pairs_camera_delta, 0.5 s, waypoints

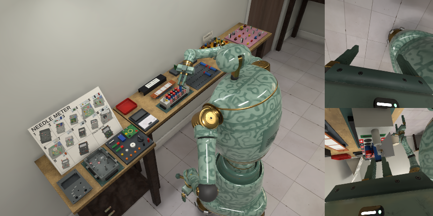R 119 -157 1651, -33 93 -17, 91 26 -33, 17. L 172 519 1557, 7 70 71, 70 -54 46, 110. Base. Camera 1983, -7 -70 -71

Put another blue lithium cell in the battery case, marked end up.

R: position x=+2 y=+18 z=+18 rotation rx=-0.1 ry=+0.0 rz=+0.0 grip=-6 | L: position x=+0 y=+0 z=+0
